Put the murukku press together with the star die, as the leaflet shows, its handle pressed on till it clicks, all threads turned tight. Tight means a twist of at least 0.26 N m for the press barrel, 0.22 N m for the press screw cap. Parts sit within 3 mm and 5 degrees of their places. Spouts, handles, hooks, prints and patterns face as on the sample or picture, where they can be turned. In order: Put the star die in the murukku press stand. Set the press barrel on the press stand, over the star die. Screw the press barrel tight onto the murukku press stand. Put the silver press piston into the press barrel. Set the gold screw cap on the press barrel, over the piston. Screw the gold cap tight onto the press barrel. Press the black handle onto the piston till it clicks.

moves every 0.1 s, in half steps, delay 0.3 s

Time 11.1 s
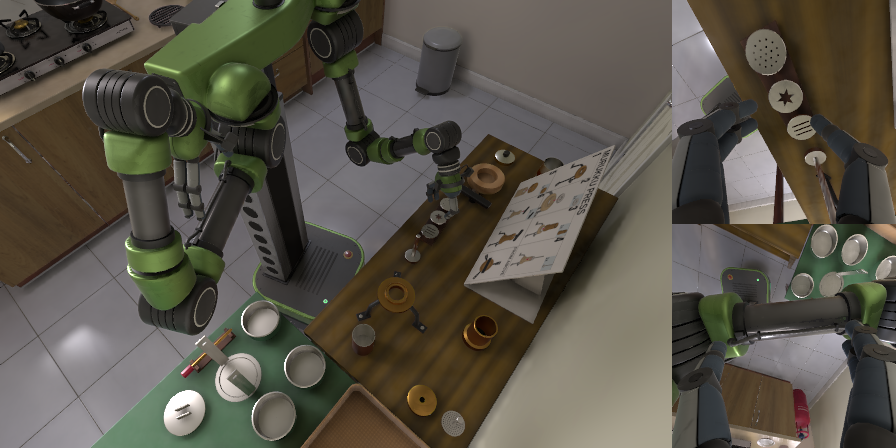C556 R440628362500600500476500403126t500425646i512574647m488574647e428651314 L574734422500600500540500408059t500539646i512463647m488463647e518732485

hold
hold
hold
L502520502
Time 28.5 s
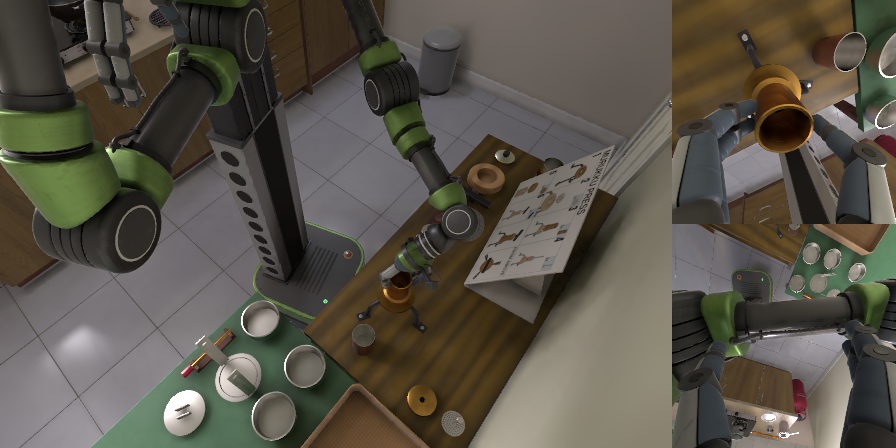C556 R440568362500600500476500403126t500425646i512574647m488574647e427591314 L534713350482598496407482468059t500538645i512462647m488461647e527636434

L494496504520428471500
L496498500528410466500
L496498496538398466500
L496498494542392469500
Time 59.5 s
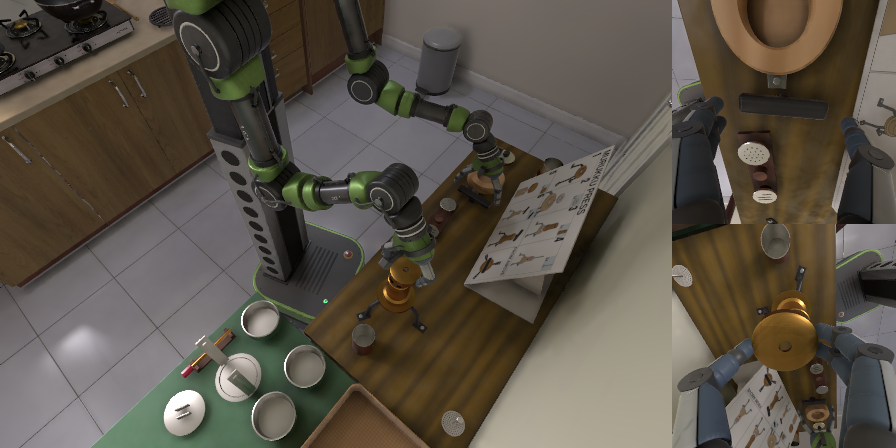C556 R534691349500600499432500574062t500461645i512540647m488539647e457677402 L608741443500600500571500430126t500574645i512427647m488427647e519674494

hold
hold
hold
hold
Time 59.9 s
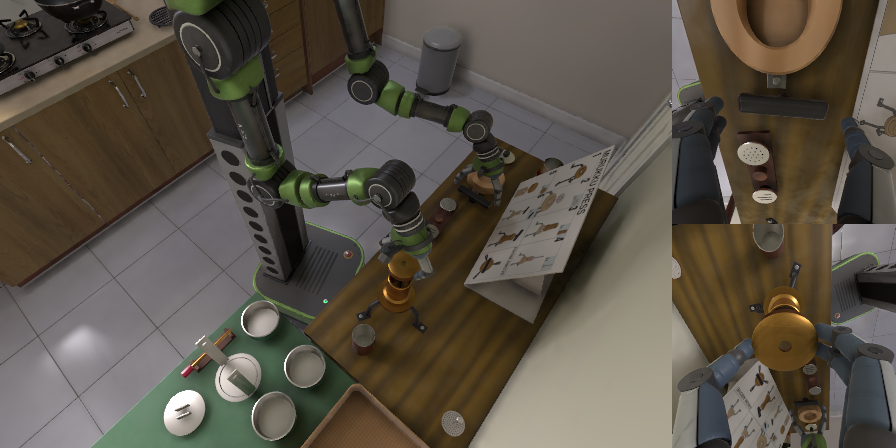C556 R534692350499600500431499572062t500461645i512540647m488539647e456677402 L609741443500600500571500430126t500574645i512427647m488427647e519674494

R498500500
hold
hold
hold
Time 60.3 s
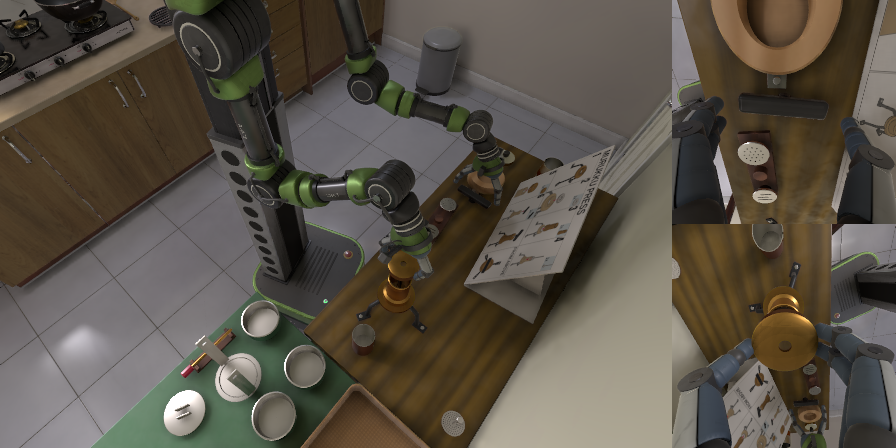C556 R534692351499600500431499572062t500461645i512540647m488539647e456677402 L608741443500600500571500430126t500574645i512427647m488427647e519674494

hold
R498514502i500485498m500485498
R498534502
R496548502
R498550500
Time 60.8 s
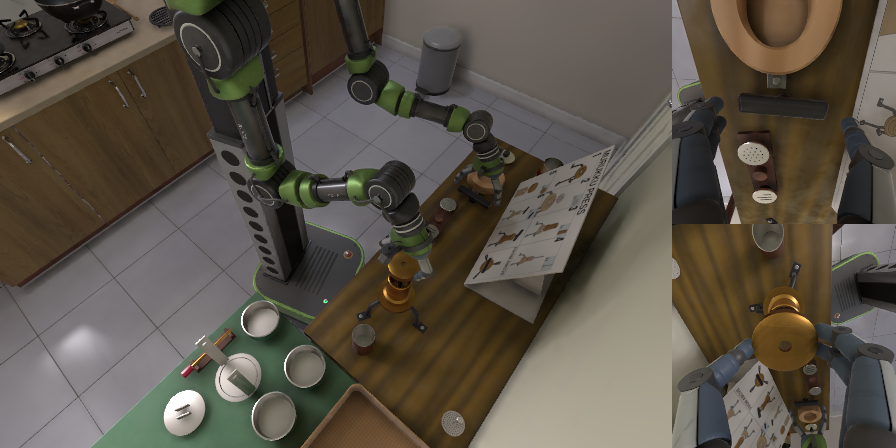C556 R534692350499600500431499572062t500461645i512540647m488539647e456677402 L609741443500600500571500430126t500574645i512427647m488427647e519674494

R498550500
R498546502
R498540502
R498532502500508498500
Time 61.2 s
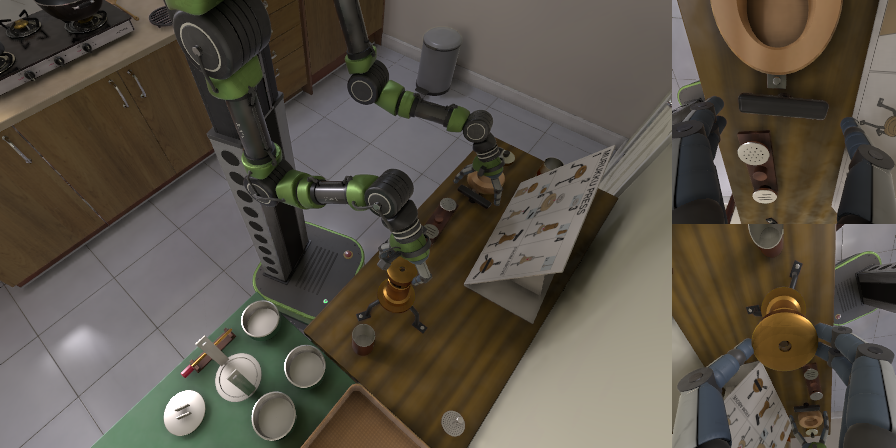C556 R534700350499600500431499572062t500461645i512540647m488539647e453677404 L609741443500600500571500430126t500574645i512427647m488427647e519674494

R496520502500548500500
R496510502500596500500
R496502500498630500500
R496500500498646500500
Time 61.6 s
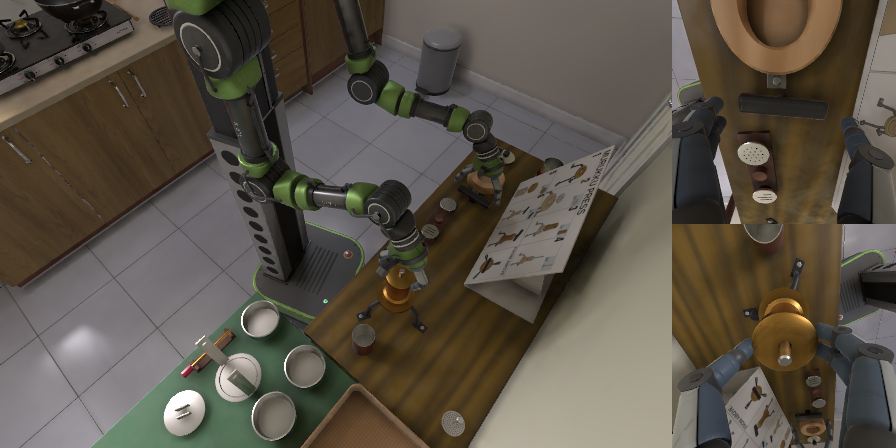C556 R534708350500600500433499575062t500461645i512540647m488539647e451677405 L609741443500600500571500430126t500574645i512427647m488427647e519674494

R496500500498650500500
R496500502498642500500t500514498i500489498m500489498
R496500502498600502500t500505500i500496500m500496500
R496500502498554502500t500499500i500501500m500501500
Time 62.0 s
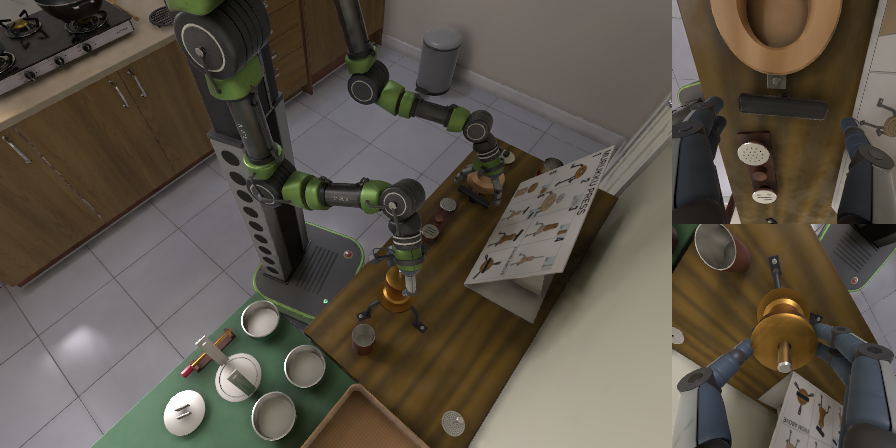C556 R534708350500600501501499600062t500460645i512539646m488538647e460677401 L609741443500600500571500430126t500574645i512427647m488427647e519674494

Rt500498500i500502500m500502500
R496498502500498498500t500497500i500503500m500503500
R496500500500464492500t500496500i500504500m500504500
R496500498501428482500t500494500i500505500m500507500
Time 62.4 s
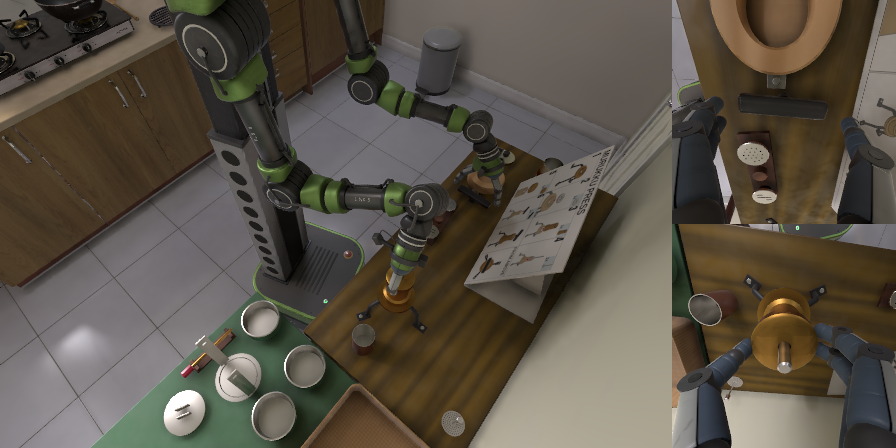C556 R533709350500600500553500585065t500458645i512541646m488540647e466676399 L609741443500600500571500430126t500574645i512427647m488427647e519674494

R496500498503402476500m500505500
R496498498506392474500
R496498498511390475500
R498498496513392477500
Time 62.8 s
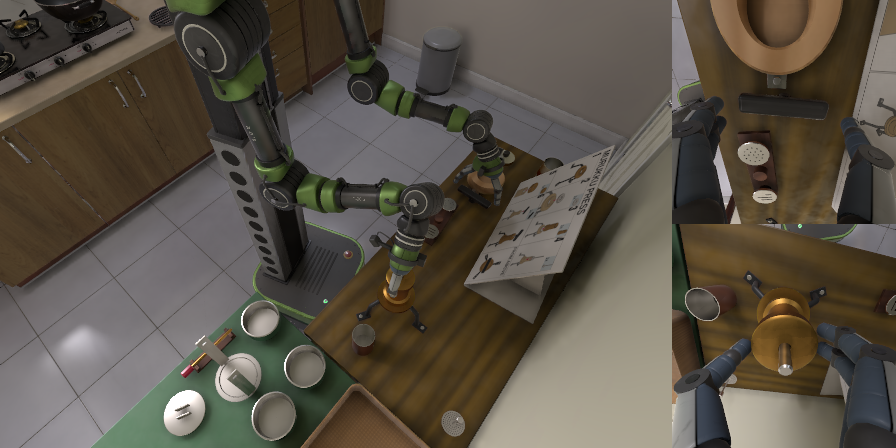C556 R533709350505600502531497595075t500453645i512545646m488545647e458677402 L609741443500600500571500430126t500574645i512427647m488427647e519674494

R502498496511392483500
R504498496507396490500t500505500i500495500m500496500
R502498498504424494500t500506501m500495500
Rt500506500i500495500m500495500
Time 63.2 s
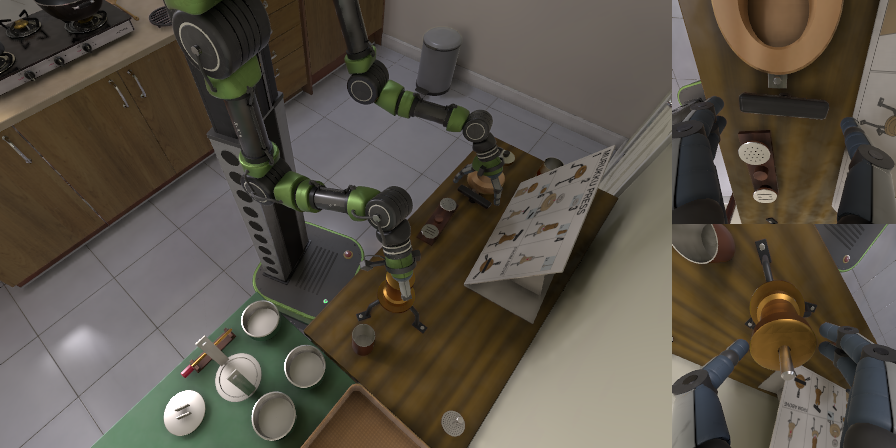C556 R533709350514598516466489594078t500452645i512546646m488547647e451677405 L608741443500600500571500430126t500574645i512427647m488427647e519674494

Rt500505500i500495500m500495500
R496498502500504498500t500505500i500495500m500495500
R496500502500544500500t500505500i500499500m500500499
R494500504500588500500t500506500i500496500m500496500
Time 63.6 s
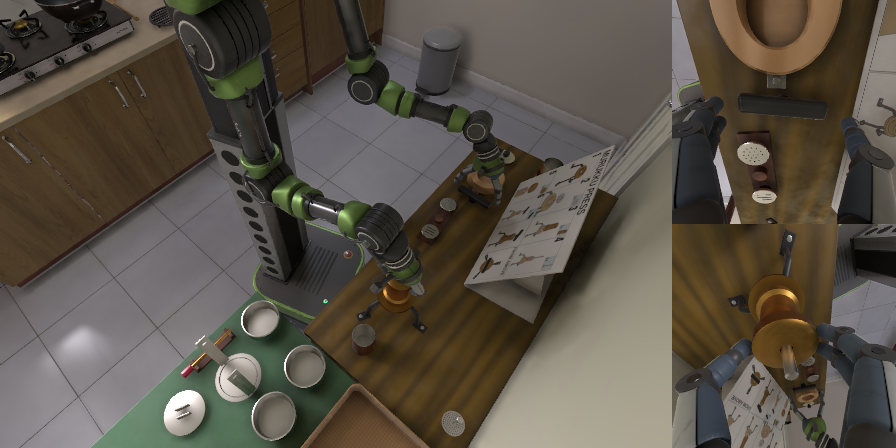C556 R534709350509597523432489572068t500457645i512542646m488542647e453677403 L609741443500600500571500430126t500574645i512427647m488427647e519674494

R494500504500620500500t500513498i500491499m500491499
R494500506498632500500t500519497i500486499m500485499
R494500506498634500500m500487499
R496500506498636500500t500520496i500486498m500486498
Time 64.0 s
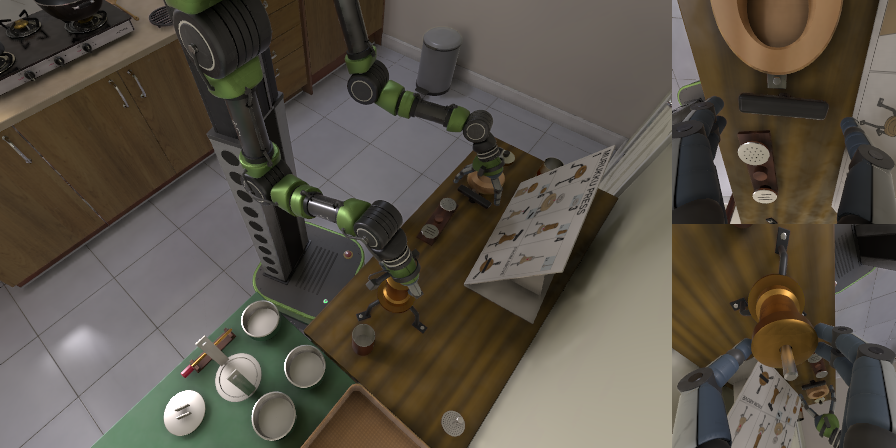C556 R533709350515597520456489589064t500459645i512540646m488541646e450677405 L609741443500600500571500430126t500574645i512427647m488427647e519674494

R496500506500636500500
R496500506500630502500t500515498i500490499m500490499
R498498504500592502500t500505500i500496500m500496500
Rt500499500i500501500m500501500
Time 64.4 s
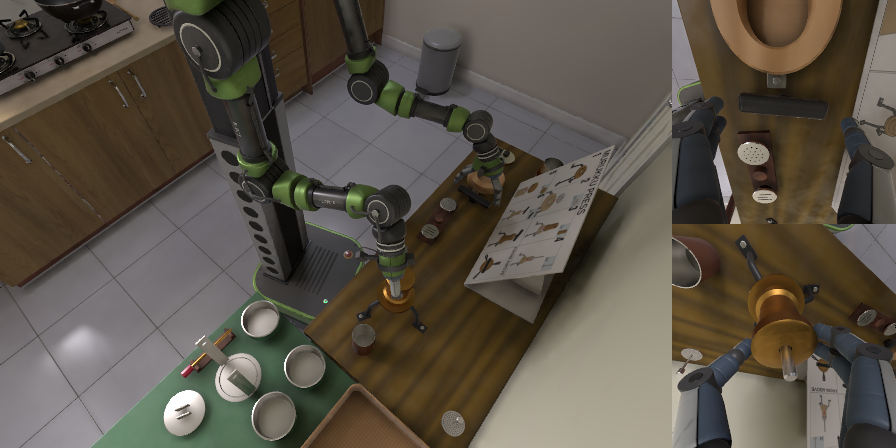C556 R533709350525597503533489594062t500460645i512539646m488539647e452677404 L608741443500600500571500430126t500574645i512427647m488427647e519674494

Rt500497500i500502500m500502500
R496498502500496500500t500497500i500503500m500503500
R498500500500456500500t500496500i500504500m500504500
R498500498500414500500t500495500i500506500m500506500
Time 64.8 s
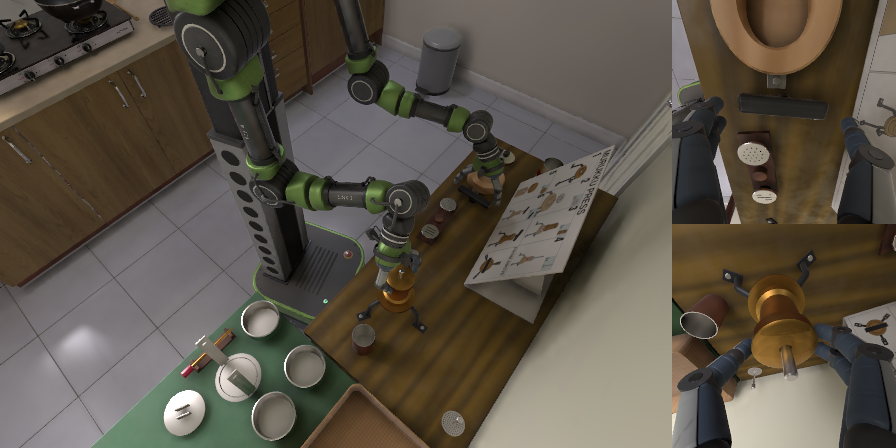C556 R533709351523597491574489567065t500458645i512540647m488541647e457677402 L609741443500600500571500430126t500574645i512427647m488427647e519674494

R498500496500382500500m500504500
R498498494498370500500i500503500
R500498496498366498500
R502498496498366498500
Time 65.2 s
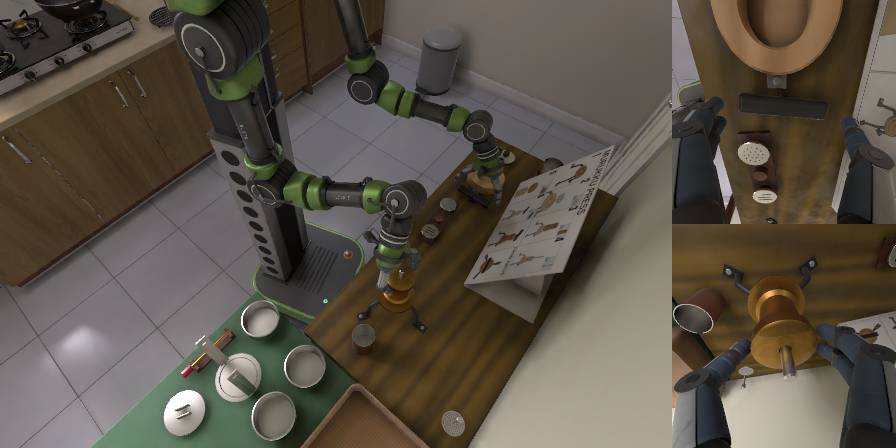C556 R533709351524597498551489585075t500454645i512545647m488546647e453677404 L609741443500600500571500430126t500574645i512427647m488427647e519674494

R502498496498364498500
R502496496498372498500t500505500i500496500m500496500
R502496496498408496500i500495500m500495500
Rt500506500i500495500m500495500
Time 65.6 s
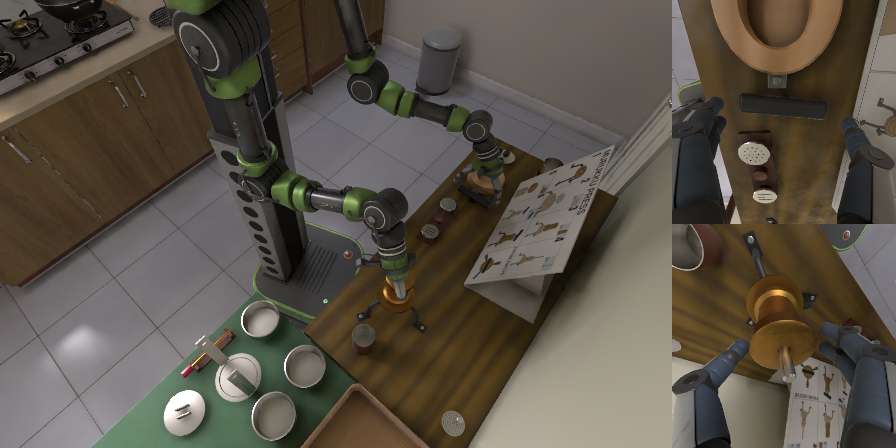C556 R533709351518597517475488596077t500452645i512547647m488547647e451677405 L608741443500600500571500430126t500574645i512427647m488427647e519674494

Rt500505500i500495500m500495500
Rt500505500i500495500m500495500
Rt500501500i500495500m500500499
Rt500504500i500498500m500497500
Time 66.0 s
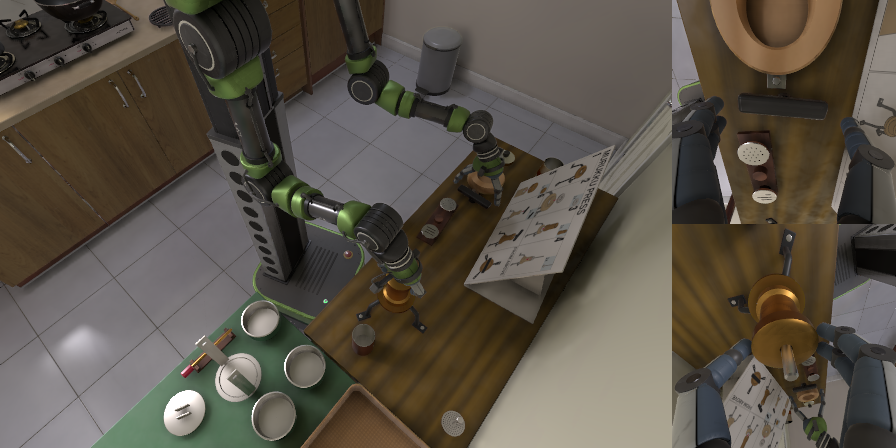C556 R534709350509597523432489572068t500458645i512542647m488543647e453677403 L609741443500600500571500430126t500574645i512427647m488427647e519674494

Rt500512498i500493499m500492499
Rt500519497i500488499m500487499
Rt500519496i500487498m500486498
Rt500519497i500485498m500485498
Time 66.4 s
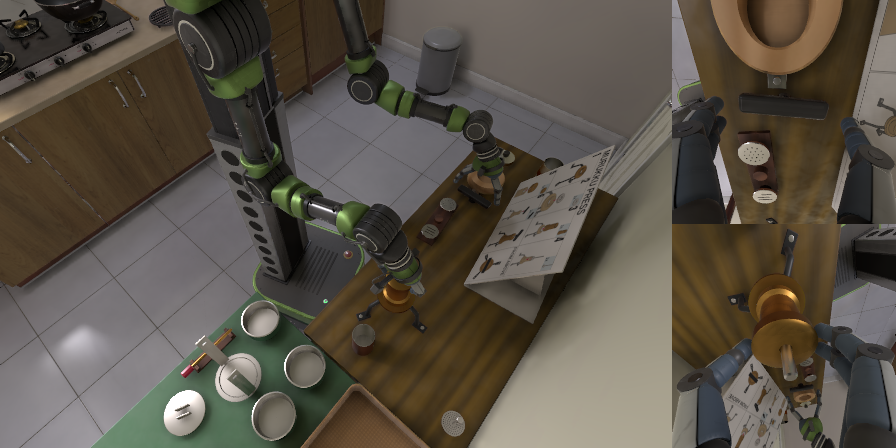C556 R534709350510597523431490572064t500459645i512540647m488541646e453677404 L608741443500600500571500430126t500574645i512427647m488427647e519674494

R496498502500524500500
R494500504500566502500
R492500504500604502500
R492500506500626500500
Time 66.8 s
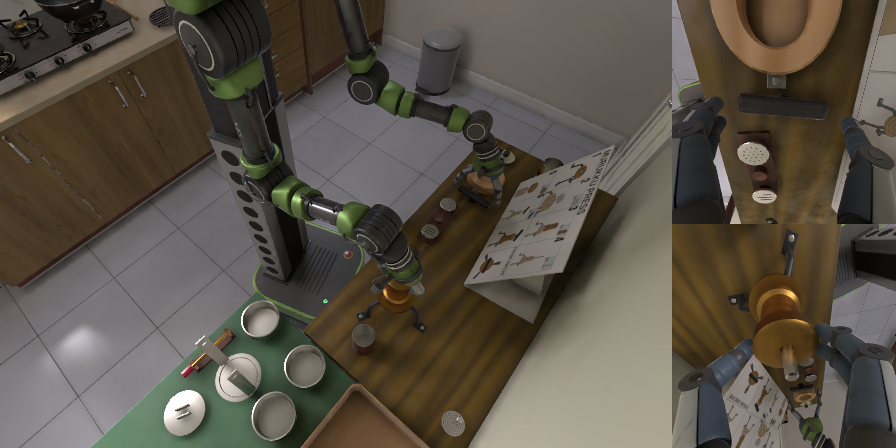C556 R534709350510597523434489574062t500461645i512540647m488540646e452677404 L609741443500600500571500430126t500574645i512427647m488427647e519674494

R492500506498634500500
R494500506498636500500
R496500508498638500500
R496500508500638500500
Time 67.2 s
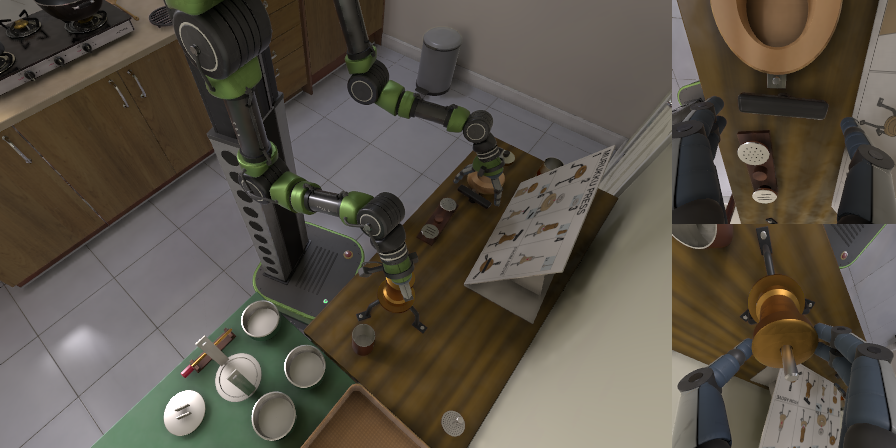C556 R533709350522597512493489599062t500460645i512539647m488540646e450677406 L609741443500600500571500430126t500574645i512427647m488427647e519674494

R496500506500612502500t500510499i500493499m500493499
R498498504500570502500t500499500i500500501m500499500
Rt500498500i500501500m500501500
Rt500497500i500502500m500502500
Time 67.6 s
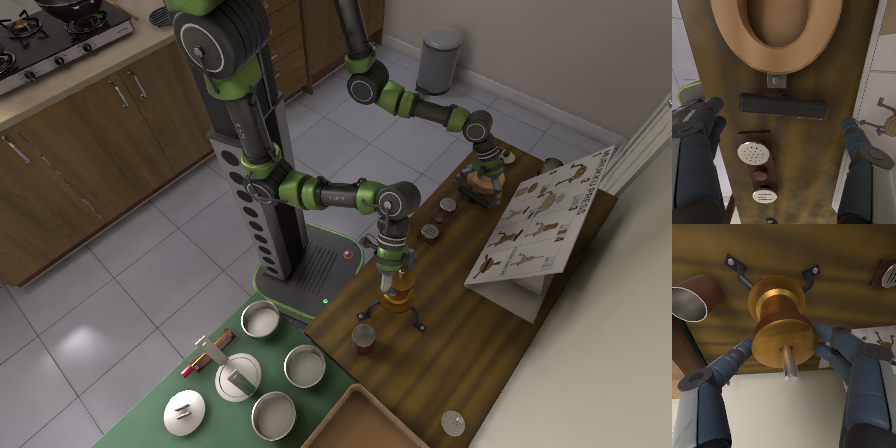C556 R533709350524597493565489575062t500461645i512540647m488540646e455677403 L608741443500600500571500430126t500574645i512427647m488427647e519674494

R498500500500478500500t500497500i500504500m500504500
R498500498500434500500t500493500i500506500m500507500
R498500498500394500500t500495500m500505500
R498498496500372500500m500502500
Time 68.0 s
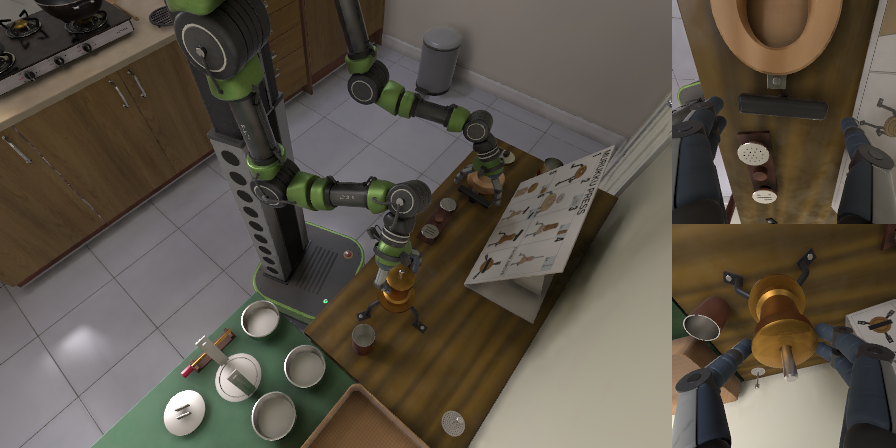C556 R533709351523597491573490568068t500457645i512542647m488543646e457677402 L609741443500600500571500430126t500574645i512427647m488427647e519674494

R498498496500366498500
R500496496498366498500
R502498496498366498500
R504498496498366498500
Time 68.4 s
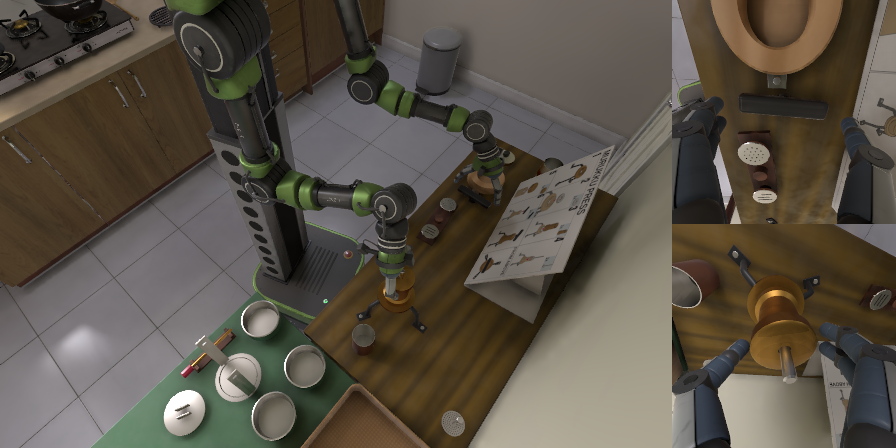C556 R533709351523597508514488598078t500452645i512547647m488547646e451677405 L608741443500600500571500430126t500574645i512427647m488427647e519674494

R502498496498388498500t500506500i500496499m500495500
R500498498498430498500
Rt500506500i500495500m500495500
Rt500506500i500495500m500495500
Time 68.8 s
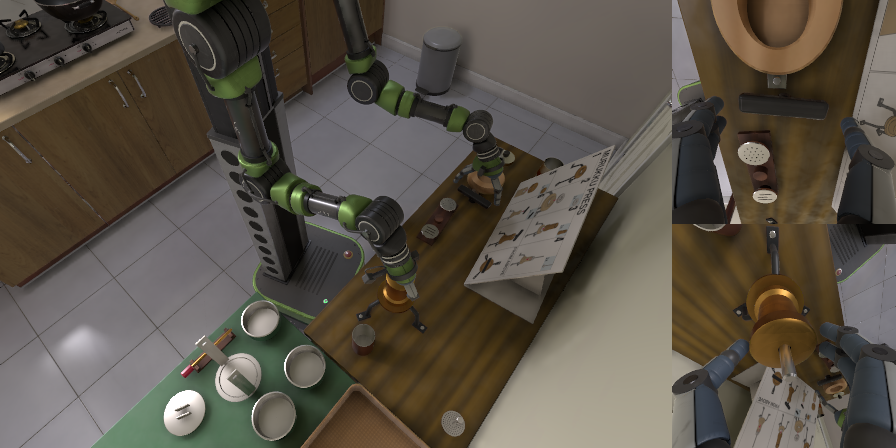C556 R534709350511597522442488580076t500453645i512546647m488546646e452677404 L609741443500600500571500430126t500574645i512427647m488427647e519674494

R496498502500524500500t500505500i500495500m500495500
R494500502500568500500t500500501i500495500m500499500
R494500504500606500500t500504500i500498500m500497500
R494500504500626500500t500512499i500493500m500492500
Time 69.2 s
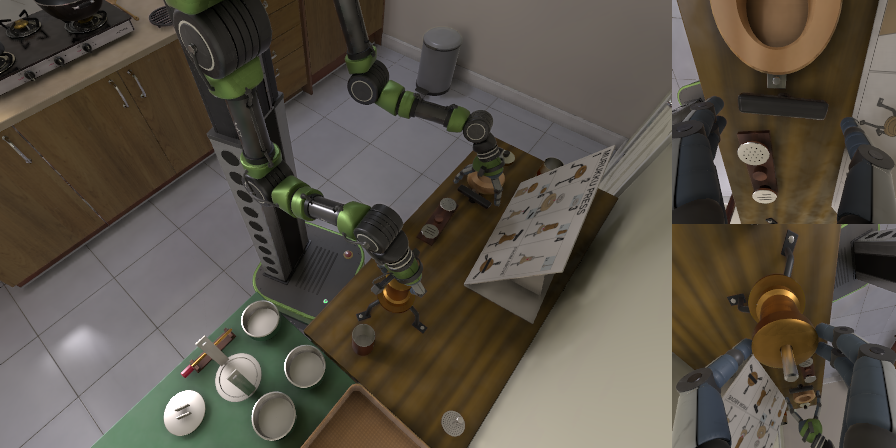C556 R534709350509597523433489574065t500459645i512541646m488541646e453677404 L609741443500600500571500430126t500574645i512427647m488427647e519674494

R494500504498632500500t500519497i500489499m500487499
R496500504498636500500t500521496i500488498m500487498
R496500506498636500500t500521496i500487498m500486498
R496500506500636500500
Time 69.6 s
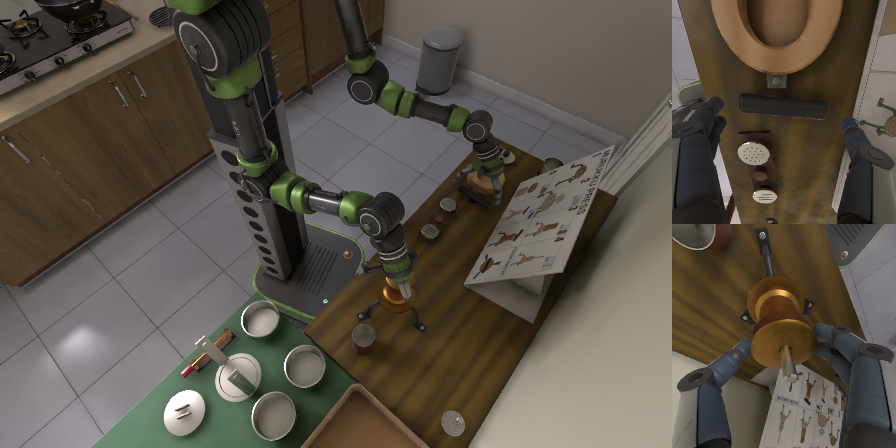C556 R533709350521597512493489599063t500459645i512539646m488540647e450677406 L608741443500600500571500430126t500574645i512427647m488427647e519674494

R498498506498612500500t500510499i500493500m500493500
R498498504498570502500t500499500i500499500m500499500
Rt500498500i500501500m500501500
Rt500497500i500503500m500502500
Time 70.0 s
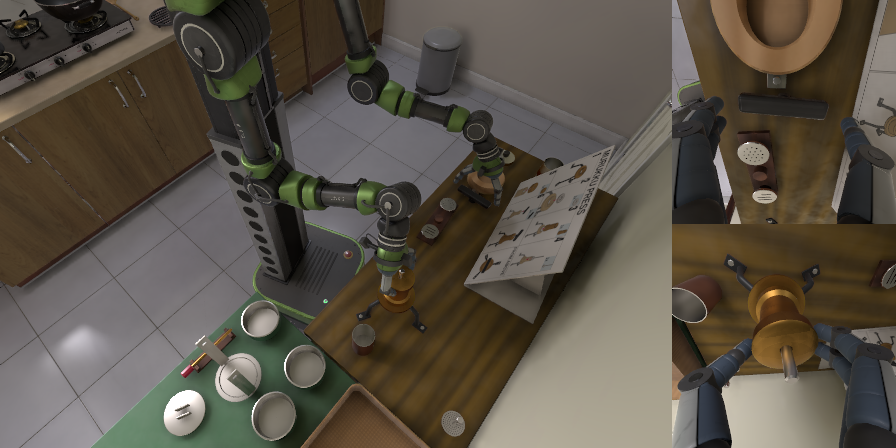C556 R533710351524597493565489575063t500460645i512539646m488540647e455677403 L609741443500600500571500430126t500574645i512427647m488427647e519674494

R498498500502478500500t500497500i500504500m500504500
R498500498502434500500t500494500i500506500m500506500
R498500496500394500500m500505500
R498500496500372498500
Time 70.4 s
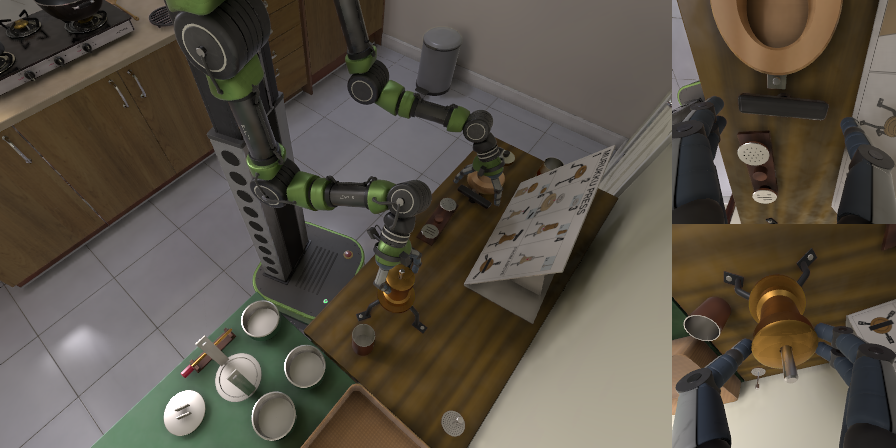C556 R533709351522597491573490568069t500457645i512542647m488543647e457677402 L609741443500600500571500430126t500574645i512427647m488427647e519674494

R500496496500366498500m500501500
R502496496498366498500
R502498496498366498500
R502498496498366498500
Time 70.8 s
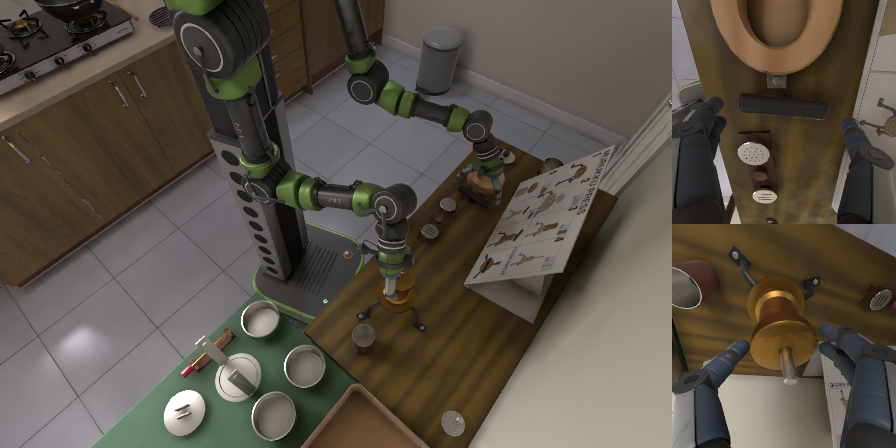C556 R533710351523597509514488598078t500452645i512547647m488547647e451677405 L608741443500600500571500430126t500574645i512427647m488427647e519674494

R502498496498388496500t500506500i500495500m500495500
R500498498498430496500
Rt500506500i500495500m500495500
Rt500505500i500495500m500495500
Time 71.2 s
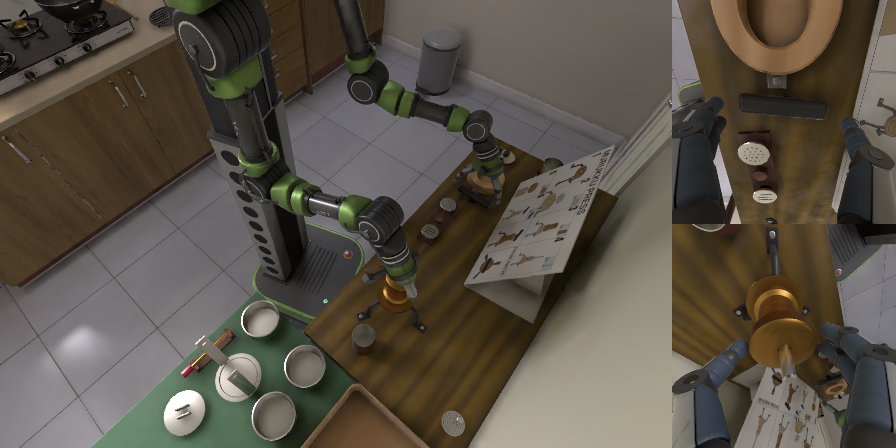C556 R533710350511597522442488580076t500453645i512546647m488546647e452677404 L609741443500600500571500430126t500574645i512427647m488427647e519674494

Rt500505500i500495500m500495500
Rt500500501i500495500m500495500
Rt500504500i500498500m500498500
Rt500512498i500493499m500493499
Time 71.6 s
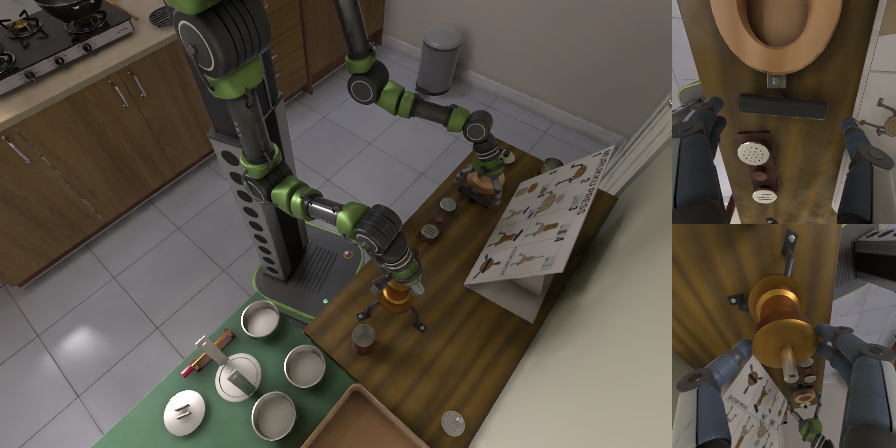C556 R534709350509597523431490572065t500458645i512541647m488541647e452677404 L608741443500600500571500430126t500574645i512427647m488427647e519674494

Rt500519496i500488498m500488498
Rt500520496i500487498m500487498
R498498502500508500500i500485498m500485498
R496498502500544500500t500519497
R494498504500586502500
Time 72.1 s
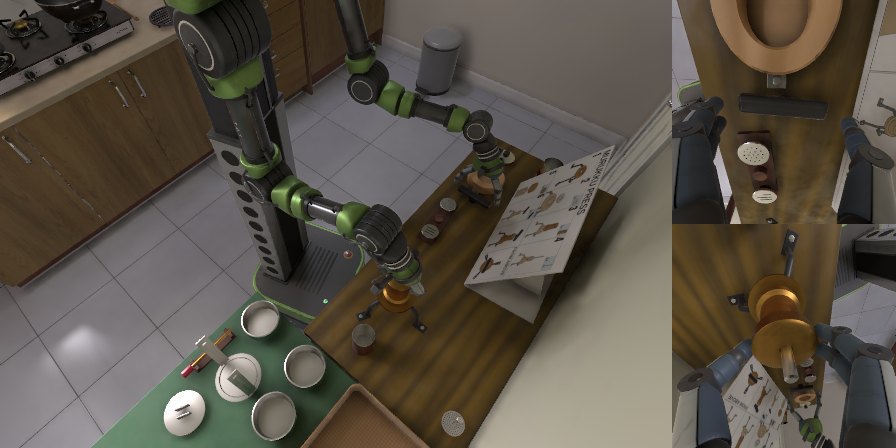C556 R534710350509597523431490572063t500460645i512540646m488540646e452677404 L609741443500600500571500430126t500574645i512427647m488427647e519674494

R492498504500618500500
R492500506500632500500
R494500506498636500500
R494498506498636500500
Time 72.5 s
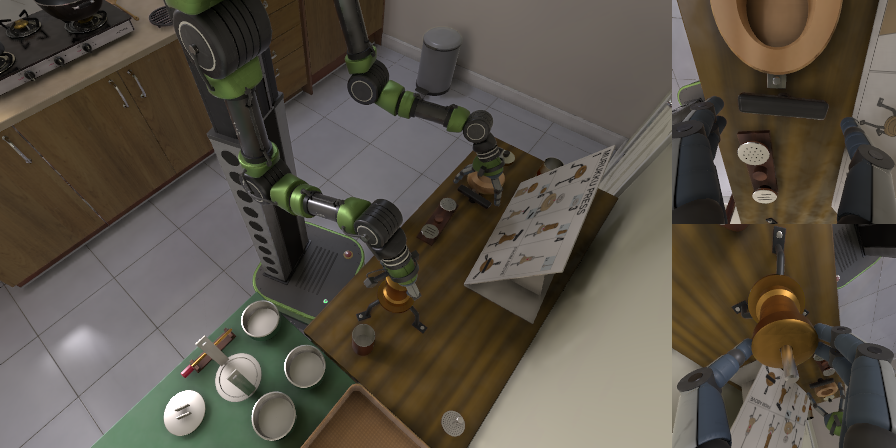C556 R533710350517597518465489593062t500460645i512539646m488540647e450677405 L609741443500600500571500430126t500574645i512427647m488427647e519674494

R496498506500636500500
R496498506500630502500t500515498i500489499m500489499
R498498504500592502500t500505500i500496500m500496500
R498498504t500499500i500501500m500501500
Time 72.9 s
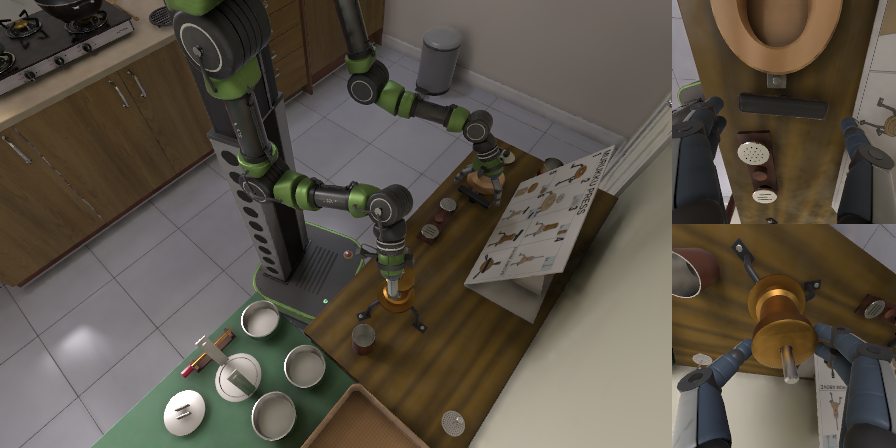C556 R533710350525597500542489590062t500460645i512539646m488540647e452677404 L608741443500600500571500430126t500574645i512427647m488427647e519674494

R498498502500516500500t500498500i500502500m500502500
R496498502500498500500t500497500i500503500m500503500
R498500500500456500500t500496500i500504500m500504500
R498500498500412500500t500494500i500506500m500506500
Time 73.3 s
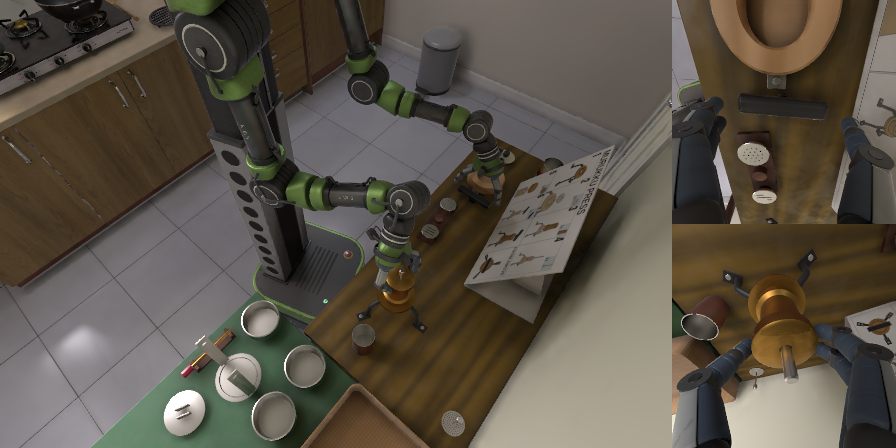C556 R533710351523597490574490566066t500458645i512541647m488542647e457677402 L609741443500600500571500430126t500574645i512427647m488427647e519674494

R500500496500380500500m500504500
R500498494500370500500i500503500m500502500
R500498496500366498500
R500498496498366498500
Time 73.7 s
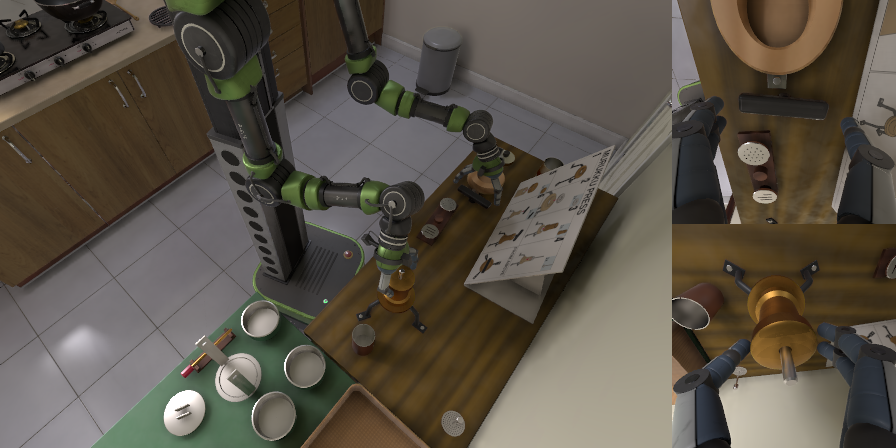C556 R533710351524597501542489590077t500453645i512546647m488547647e453677404 L609741443500600500571500430126t500574645i512427647m488427647e519674494

R500498496498366498500
R502496496498372498500t500505501i500496500m500496500
R502496496498408496500t500506501i500495500m500495500
hold
